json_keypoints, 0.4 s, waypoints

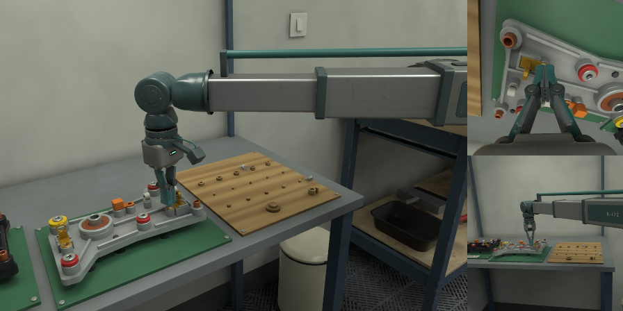R 659 -524 78, 0 0 -100, 93 37 0, 0. Base. Camera 916 139 464, -50 -78 -38, -84 55 -1
{"arm": {"points": [659.2, -523.7, 198.4, 649.4, -527.2, 78.5, 667.9, -519.9, 78.4]}, "base": [0.0, 0.0, 0.000]}

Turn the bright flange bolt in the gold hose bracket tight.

{"arm": {"points": [659.5, -524.1, 198.3, 658.2, -533.7, 78.2, 659.4, -513.7, 78.3]}, "base": [-0.1, 0.0, 0.000]}
